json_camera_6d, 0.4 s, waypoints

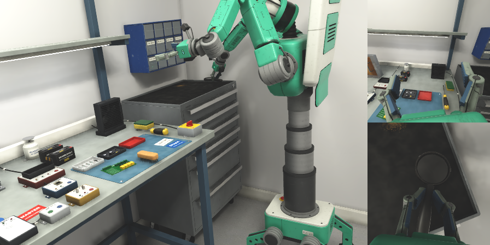R 213 -301 2329, -18 68 71, 87 -22 43, 17. L -79 -287 1380, -85 1 52, 44 -53 73, 116. Base. Camera 534, -10 -95 -29
{"right": {"position": [0.213, -0.301, 2.329], "rotation": [-0.453, -0.699, 0.552, 0.873, -0.223, 0.434], "gripper": 0.017}, "left": {"position": [-0.079, -0.287, 1.380], "rotation": [-0.279, -0.851, -0.445, 0.440, -0.525, 0.729], "gripper": 0.116}, "base": [0.000, 0.000, 0.000]}

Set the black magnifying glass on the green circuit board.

{"right": {"position": [0.216, -0.344, 2.306], "rotation": [-0.632, -0.644, 0.430, 0.714, -0.269, 0.646], "gripper": 0.001}, "left": {"position": [-0.079, -0.287, 1.380], "rotation": [-0.279, -0.852, -0.444, 0.439, -0.524, 0.730], "gripper": 0.116}, "base": [0.000, 0.000, 0.000]}
